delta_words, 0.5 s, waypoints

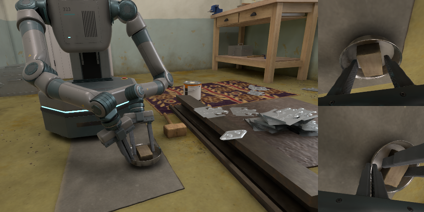R -134 440 723, 25 95 19, 76 -32 57, 4. L -81 435 773, 15 87 -48, 96 0 29, 67. Camera 483, -1 30 96, 100 4 0

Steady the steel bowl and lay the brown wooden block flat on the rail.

R left 1 down 1 tipaway 0 close 4 L right 0 tipaway 0 close 40
